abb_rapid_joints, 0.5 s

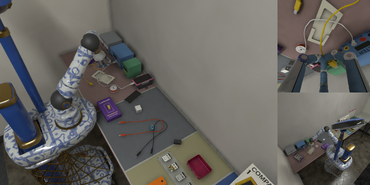R joints -9 41 52 104 -60 55 67, 445 329 142, 29 -3 -96, 88 40 25, 0, tips 0 2 131, 9 4 131, -9 5 131. Torso joints 550. Base. Camera 18 -869 1180, 35 59 -73, 86 -51 0
MoveAbsJ [-9.2,41.4,51.7,103.8,-60.2,54.8,66.6], vmax, fine, tool0;
g_MoveTo 0.0;
Set_thumb [0.0,1.9,131.5];
Set_index [9.4,4.0,130.9];
Set_middle [-8.6,5.3,131.4];
Set_torso [550.4];
Set_base [0.0,0.0,0.0];

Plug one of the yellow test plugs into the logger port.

MoveAbsJ [-7.0,54.6,45.8,97.4,-63.6,52.6,59.6], vmax, fine, tool0;
g_MoveTo 18.8;
Set_thumb [0.0,19.0,114.4];
Set_index [-13.8,-8.2,107.9];
Set_middle [15.2,-8.7,106.6];
Set_base [0.2,0.0,0.0];
